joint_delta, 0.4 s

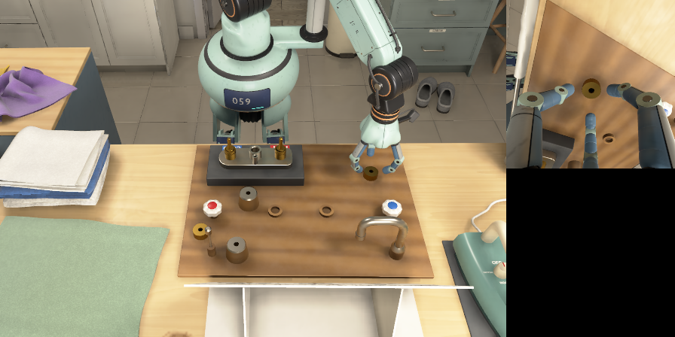R joints -35 36 90 -6 49 42, 433 319 918, -1 -1 -100, 100 -5 -1, 57, tips 0 -36 147, 31 18 146, -32 18 147. Torso joints 276. Base. Camera 1221 68 1738, -68 -3 -73, -2 100 -3

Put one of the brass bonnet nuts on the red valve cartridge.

R500534498497467504501t500500500i501500500m500500500
